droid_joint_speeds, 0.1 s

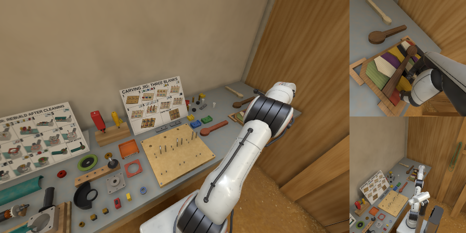R joints 72 43 66 -12 52 -12, 326 -711 48, 0 19 -98, 27 -94 -18, 23, tips 21 35 177, 22 96 178, 9 63 90, -14 60 80, -31 59 72. Torso joints 469. Base. Camera 14 113 672, 66 -36 -66, -48 -88 0

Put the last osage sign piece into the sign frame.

[-0.01, 0.02, 0.00, 0.00, -0.02, 0.02, 0.94, 0.000, 0.000, 0.000, 0.000, 0.000, 0.000, 0.000, 0.000, 0.000, 0.000, 0.000, 0.000, 0.000, 0.000, 0.000, 0.000, 0.000, 0.000, 0.00]
